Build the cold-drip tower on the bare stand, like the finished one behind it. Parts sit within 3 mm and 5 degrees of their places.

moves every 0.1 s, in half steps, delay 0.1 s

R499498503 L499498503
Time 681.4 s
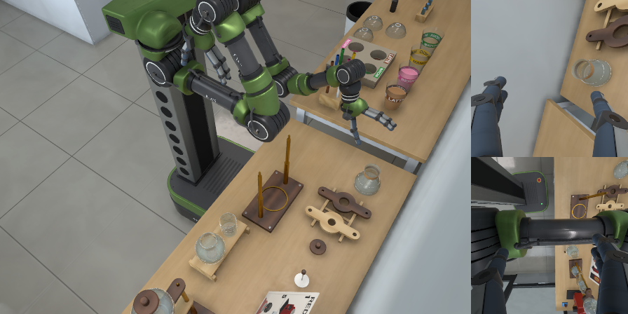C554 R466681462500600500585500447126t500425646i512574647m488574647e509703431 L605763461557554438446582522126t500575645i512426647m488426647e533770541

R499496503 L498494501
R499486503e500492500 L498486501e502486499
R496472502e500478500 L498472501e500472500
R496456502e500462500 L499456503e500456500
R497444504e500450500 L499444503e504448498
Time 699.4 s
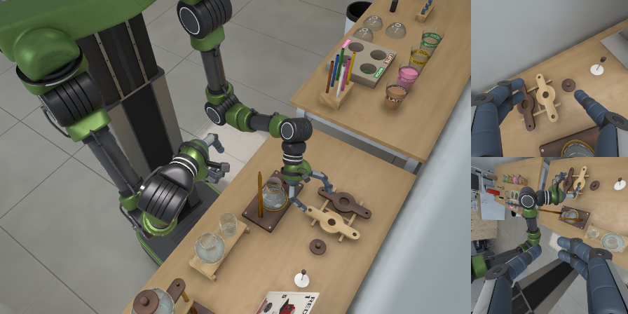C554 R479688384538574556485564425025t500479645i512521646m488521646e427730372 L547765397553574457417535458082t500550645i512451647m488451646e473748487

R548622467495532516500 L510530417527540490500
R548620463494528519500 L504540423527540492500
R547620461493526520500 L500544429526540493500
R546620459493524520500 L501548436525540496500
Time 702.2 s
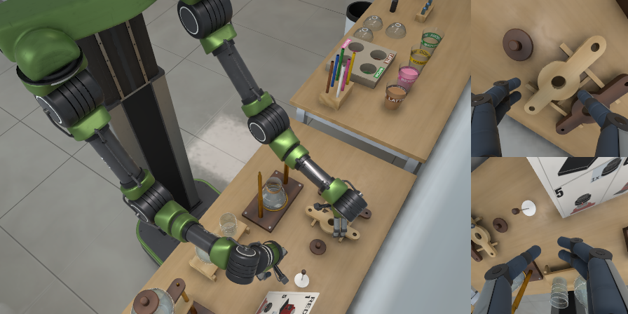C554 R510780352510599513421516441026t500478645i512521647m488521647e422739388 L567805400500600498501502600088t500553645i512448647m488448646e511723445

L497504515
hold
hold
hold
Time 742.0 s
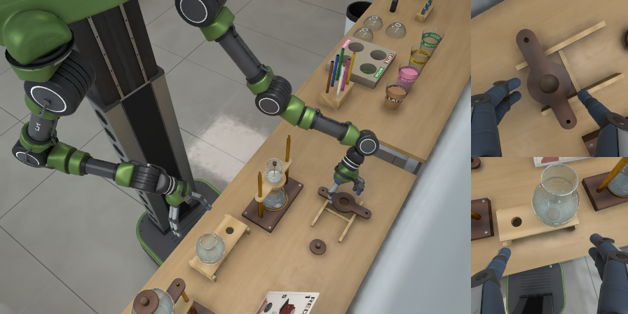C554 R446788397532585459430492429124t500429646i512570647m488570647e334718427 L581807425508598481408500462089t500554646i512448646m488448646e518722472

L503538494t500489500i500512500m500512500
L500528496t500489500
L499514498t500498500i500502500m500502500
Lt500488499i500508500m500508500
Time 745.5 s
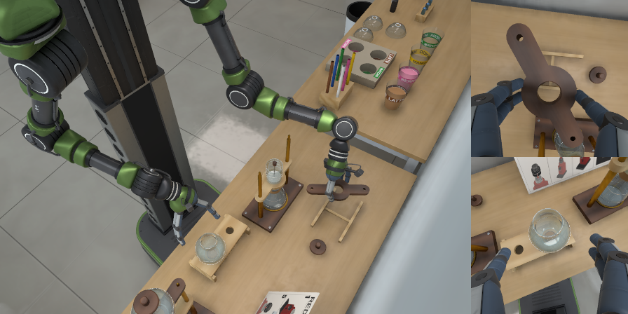C554 R453781386535582454420500439124t500429646i512570647m488570647e344709435 L569781419517598489445500416075t500546645i512454646m488454646e494719478

L435424501500452500500
L433422502500452500500
L429422504500452500500
L428422505498452501500
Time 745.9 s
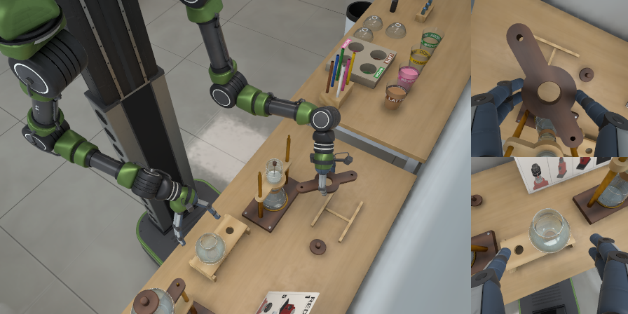C554 R453781385535582454420500439124t500429646i512570647m488570647e344709435 L558768419520598495471501404075t500546645i512454646m488454646e481722484

L426422506498452501500
L422422508500452500500
L422422511501452502500
L418424513501452502500
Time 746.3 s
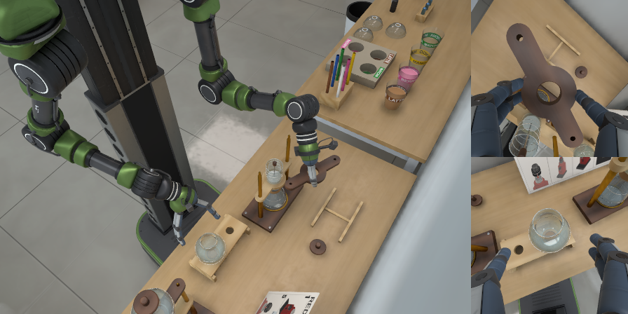C554 R453781386535582454420500439124t500429646i512570647m488570647e344709435 L545755420520598500500500400075t500546645i512454646m488454646e470724490

L417424515501452502500
L417428515500454500500
L431438515500462500500
L447454511500472500500
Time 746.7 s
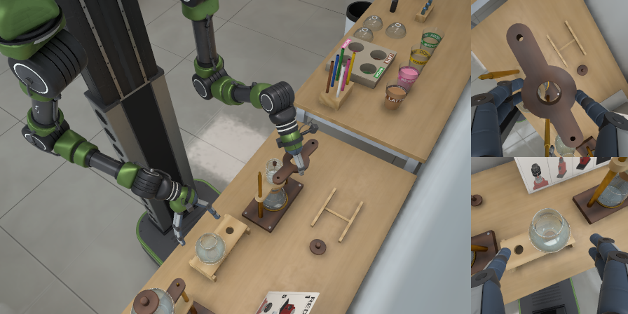C554 R452781386535582454420500439124t500429646i512570647m488570647e344709435 L531742423519598506528500404075t500546645i512454646m488454646e465724495

L470474507501484502500
hold
hold
hold
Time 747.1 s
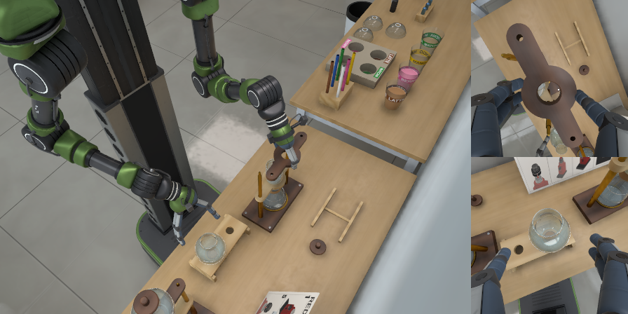C554 R452781386535582454421500439124t500429646i512570647m488570647e344709435 L525737424518598508538501407075t500546645i512454646m488454646e464723497

L500498500500500500500
hold
R502502499 L496498505
R505510493 L490500510
R512522484 L478502519
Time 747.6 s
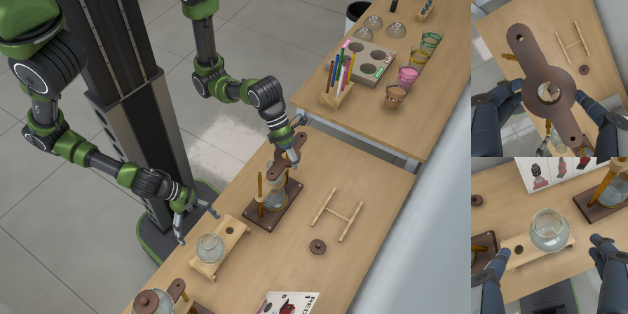C554 R453781386535582454421500439124t500429646i512570647m488570647e344709435 L525737424518598508538501407075t500546645i512454646m488454646e464723497

R517538477 L465502528
R523550471 L458506532
R524558469 L460508531
R524556469t500508500i500492500m500492500 L469514523
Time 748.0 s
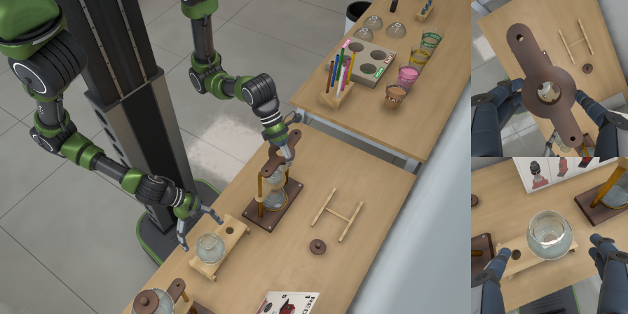C554 R455786382535582454420500439124t500429646i512570647m488570647e350712435 L520738428518598508537501407075t500546645i512454646m488454646e461723503

R520550471t500512500i500488500m500489500 L483518514
R515540478t500511500i500488500m500489500 L492522507
R510526485t500510500i500489500m500490500 L498524501
Rt500507500i500495500m500495500 L498524501
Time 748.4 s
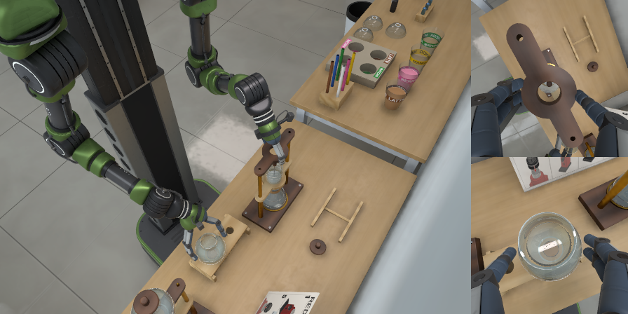C554 R459796377535582454420500439103t500439646i512559647m488560647e358716433 L516741431518598508537501407075t500546645i512454646m488454646e457721509

R502504499t500505501i500496501 L498524501
Rt500515501i500490501m500489501 L499518503
Rt500526500i500481501m500480501 L500512500
Rt500526499i500480500m500478501 L500506500
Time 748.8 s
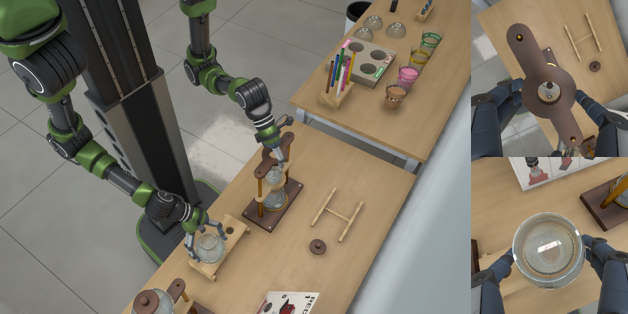C554 R460797376535582454420500439095t500444646i512555647m488557647e360716433 L516745431518598508537501407075t500546645i512454646m488454646e456721510

Rt500528498i500477499m500476500
Rm500475500
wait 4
L501500502
hold
hold
hold
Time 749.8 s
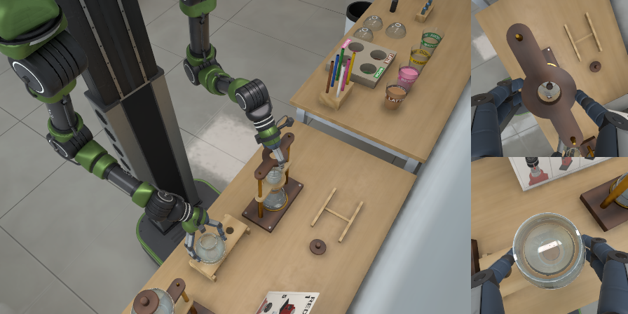C554 R460797376535582454420500439092t500446646i512554647m488556647e360716433 L516746431518598508537501407075t500546645i512454646m488454646e456721511

R500492500 Lt500486499i500513499m500512499
R498482501 Lt500501500i500500501m500500501
R500462500 Lt500501500i500499500m500499500
R500446500 Lt500502500i500497500m500497500
R501434502 Lt500503500i500497500m500497500
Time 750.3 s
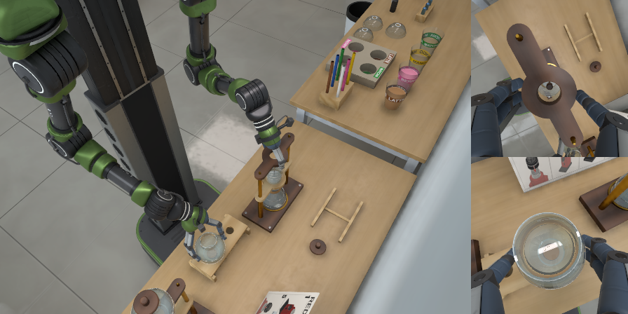C554 R460795376535582454421500439092t500446646i512554647m488556647e359716433 L516746431518598508538501407079t500548645i512452647m488452647e456721511

R501428506500498500500 Lt500506500i500494500m500494500
R511420519500492500500 L498494501i500496500
R519412535500484500500 L498486501t500503501i500498500m500498500
R530402552500476500500 L498468501
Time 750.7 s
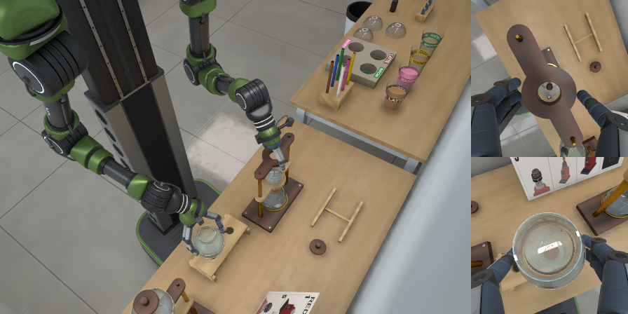C554 R460783377535582455421500438092t500446646i512554647m488556647e356714435 L517746431518598508538501407089t500553645i512447647m488447647e456721510

R538396566500472500500 L507454505501498502500
R543394575500468500500 L531446520503492505500
R543394579500468500500 L560450535503486510500
R543396579502468499500 L585460556503482510500
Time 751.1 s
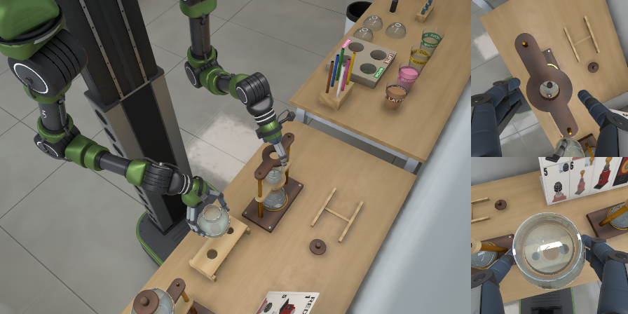C554 R467765387542582461432500427092t500446646i512554647m488556647e352714430 L518739432517598509539502408090t500554646i512447647m488447646e458722507

R546396580502468499500 L597470574503482510500
R548396581502468499500 L601480589501480511500
R548398581499468498500 L598484597501480511500
R553400580499470498500 L596486600499480510500
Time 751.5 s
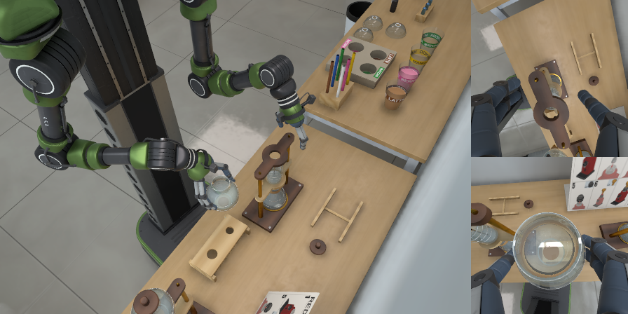C554 R475747401549582470447500415092t500446646i512554647m488556647e355716421 L533733443509599512548506413090t500554646i512447647m488447646e462723496

R558402578500470500500 L591486601499482510500
R569408576502470499500 L584488596499484510500
R579418573502468499500 L572490586499486507500
R594436567502466499500 L551492561498490505500
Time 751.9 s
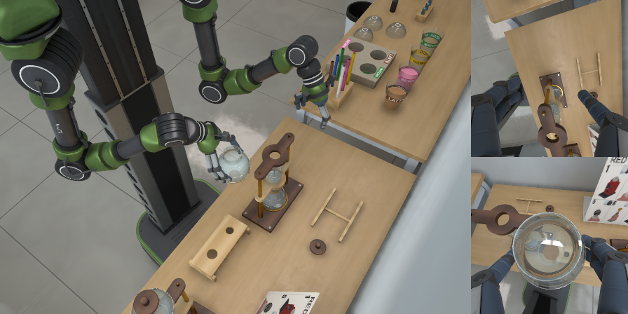C554 R485730415554582479464500407092t500446646i512554647m488556647e370722414 L549731460501599511557508419090t500554646i512447647m488447646e472724491

R605452563500466500500 L529494537499494503500
R611474553500466500500
R608492544500468500500
R585504531502476499500 L496498500
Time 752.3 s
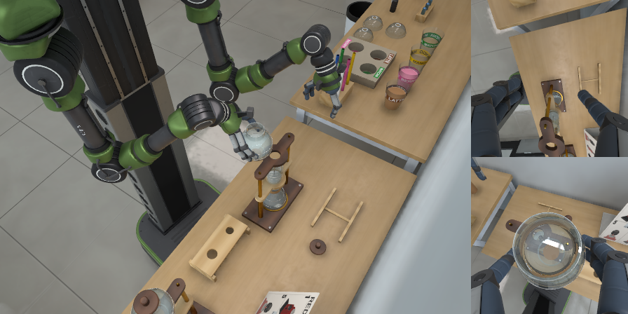C554 R503721427557582490483500401092t500446646i512554647m488556647e396723414 L557730469498599510561509421090t500554646i512447647m488447646e478723490

R558506519502484499500
R528502510
hold
R498498501
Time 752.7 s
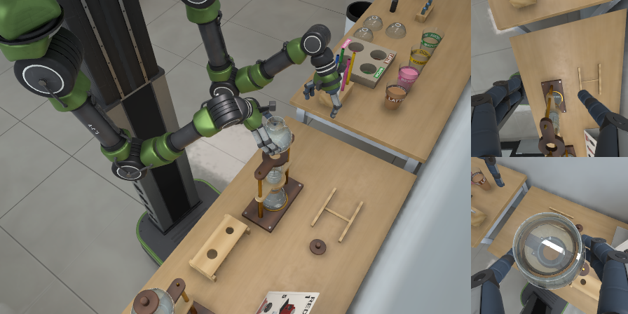C554 R516722432557582497495500400092t500446646i512554647m488556647e409722414 L557730469498599510561509421090t500554646i512447647m488447646e478723490

hold
hold
hold
hold
R495498498
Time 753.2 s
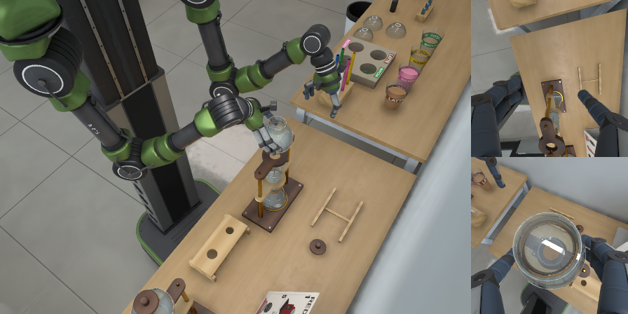C554 R516722432558582498495501400092t500446646i512554647m488556647e409722414 L557730469498599510561509421090t500554646i512447647m488447646e478723490

L496496500
hold
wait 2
R496498500499500498500
R496500500
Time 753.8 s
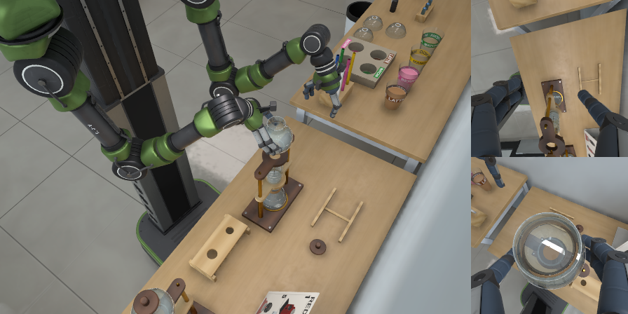C554 R516722432558582498495501400092t500446646i512554647m488556647e409722414 L556730469498599510561509421090t500554646i512447647m488447646e478723490

R496506500498498496500
R496512500
R496522500
R496528500
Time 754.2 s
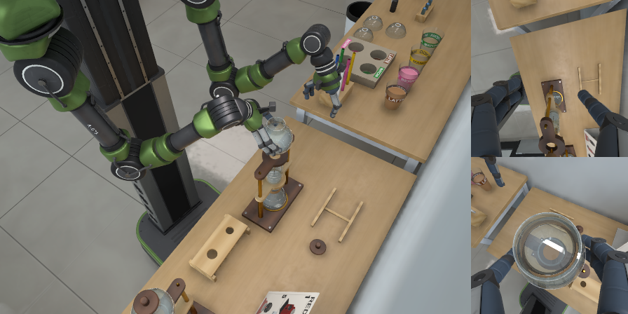C554 R515724432559581497496500400092t500446646i512554647m488556647e407722414 L557730469498599510561509421090t500554646i512447647m488447646e478723490

R497532499
R496532500
R496528500
R496524500
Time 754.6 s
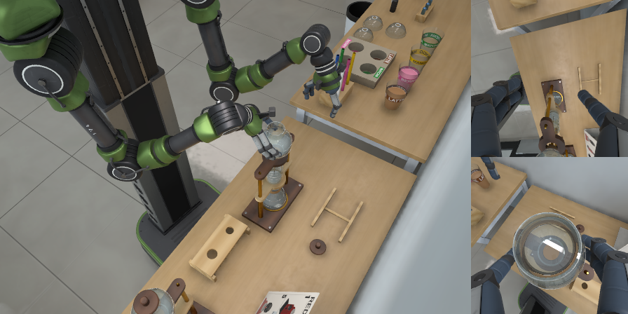C554 R515729431559581497496500400092t500446646i512554647m488556647e405723414 L557730469498599510561509421090t500554646i512447647m488447646e478723490

R497516499
R497510499
hold
hold
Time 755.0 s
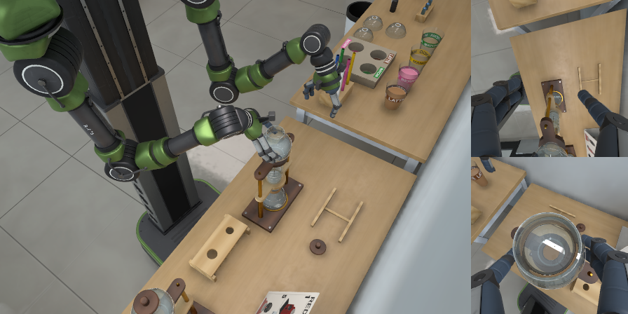C554 R515733431559581497496500400092t500446646i512554647m488556647e403723414 L557730469498599510561509421090t500554646i512447647m488447646e478723490

hold
R496500500t500514501i500489501m500488501
Rt500501500i500500501m500500501
Rt500499500i500502500m500501500
Rt500497500i500502500m500502500
R498500501t500497500i500503500m500503500
Rt500491500i500508500m500508500
Rt500486500i500513500m500512500
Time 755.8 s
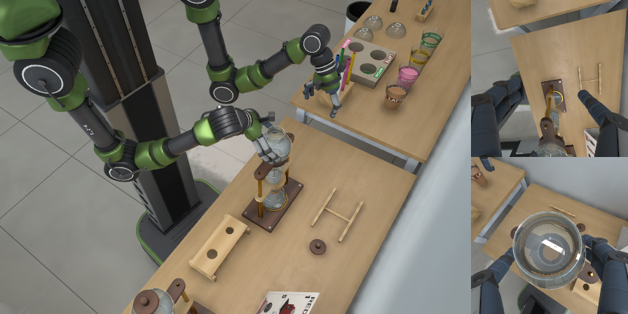C554 R515733431559581497496500400099t500442646i512557647m488559647e403723414 L556730469498599510561509421090t500554646i512447647m488447646e478723490

Rt500489500m500509500
hold
hold
hold
hold
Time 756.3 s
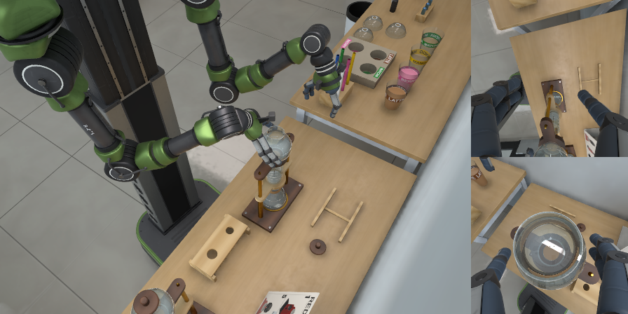C554 R515733432559581497496500400124t500429646i512570647m488570647e403723414 L557730469498599510561509421090t500554646i512447647m488447646e478723490

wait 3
R496498500
R491490500
R482480501
R469462501
R455444502
R444430498500502500500
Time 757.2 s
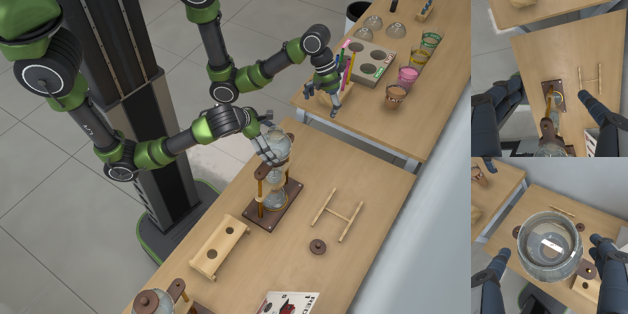C554 R513730432559581497496500400124t500429646i512570647m488570647e402723414 L557730469498599510561509421090t500554646i512447647m488447646e478723490

R439426488501504502500
R437438464505508504500t500508500i500493500m500493500
R441458430507514510500t500512500i500489500m500489500
R453482401510520515500i500489499m500490499
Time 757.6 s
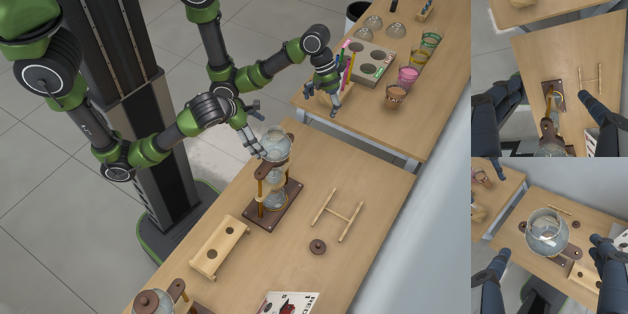C554 R504718430558581497494501400121t500431646i512568647m488569647e399723413 L556730469498599510561509421090t500554646i512447647m488447646e478723490

R472500381512524518500t500511499i500490499m500490499
R497518377514528522500t500511500i500489500m500489500
R524536380513530525500t500511500i500488500m500488500
R549552394512532526500t500512500i500488500m500488500
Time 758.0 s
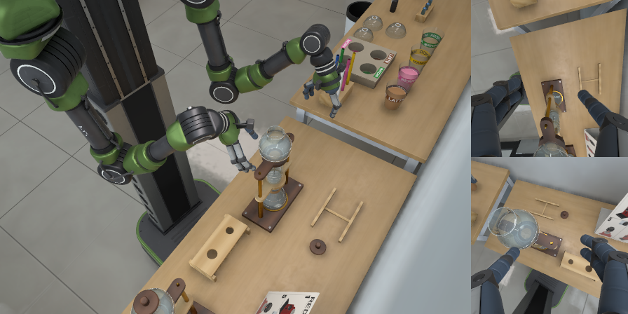C554 R498717411550587496480507402092t500446645i512554647m488555647e401723411 L556730469498599510561509421090t500554646i512447647m488447646e478723490

R571564409511534524500t500511500i500488500m500488500
R584572429510534522500t500512500i500488500m500488500
R592580443508534523500t500512500i500488500m500488500
R593588458507534521500t500512500i500488500m500488500
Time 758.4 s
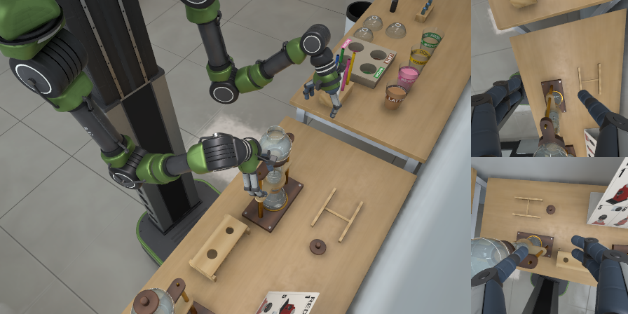C554 R509728394535594495461510409064t500459646i512540647m488541647e412721406 L557730469498599510561509421090t500554646i512447647m488447646e478723490

R596594471506536519500t500512500i500488500m500488500
R594598481504536516500t500507500i500489500m500488500
R593600486504538516500t500507498i500495499m500495499
R590604490503540514500t500503500i500497500m500497500
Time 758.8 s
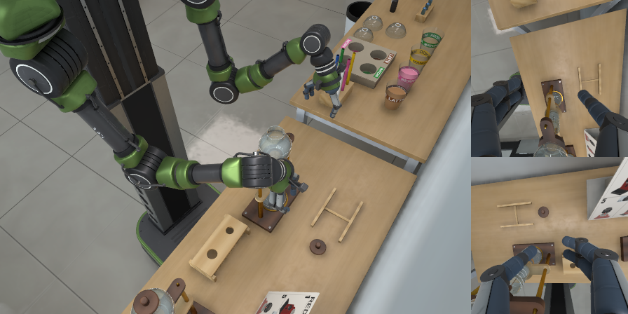C554 R525744387520598494441507420037t500473646i512526647m488527647e425716402 L557730469498599510561509421090t500554646i512447647m488447646e478723490

R587606493502542512500t500506499i500496499m500496499
R585602493500542509500t500513496i500490497m500490497
R580596493499540507500t500502500i500498500m500498500
R570584491500536504500t500497501i500501501m500501501
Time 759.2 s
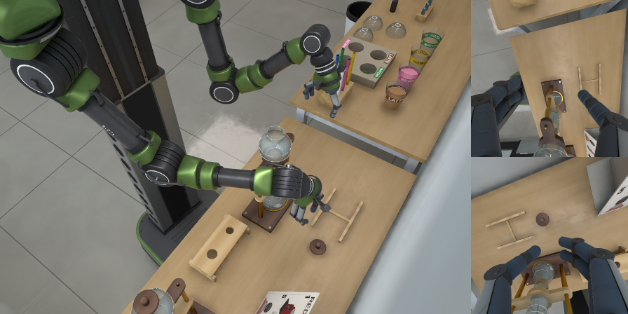C554 R541763385509599492423502437024t500480644i512520646m488521646e438709400 L557730469498599510561509421090t500554646i512447647m488447646e478723490

R555566493499530503500i500504502
R537544496500520500500
hold
R503506501499504498500
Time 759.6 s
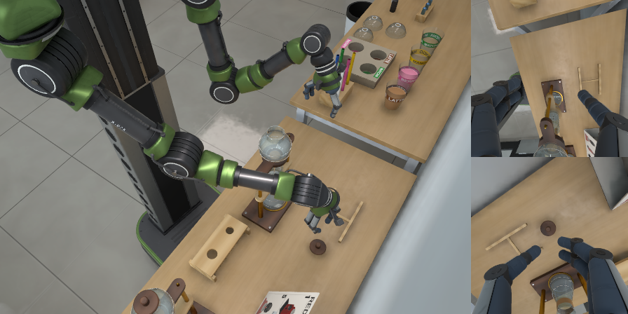C554 R552775383504600491412499453027t500478645i512521647m488521646e451700399 L557730469498599510561509421090t500554646i512447647m488447646e478723490

hold
hold
R498498501
hold
